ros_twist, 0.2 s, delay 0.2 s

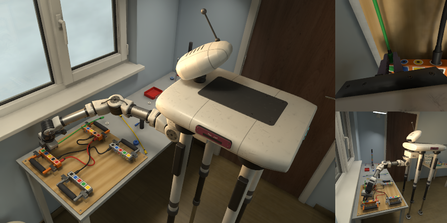R 873 341 51, 35 -1 -94, -94 2 -35, 12. Base. Camera -239 837 1155, 44 -67 -60, -80 -59 7

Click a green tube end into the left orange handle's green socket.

twist: {linear: {x: 0.000, y: 0.000, z: 0.000}, angular: {x: 0.00, y: 0.00, z: 0.00}}
gripper: {position: 0.027}
cmd_vel: {linear: {x: 0.000, y: 0.000}, angular: {z: 0.00}}
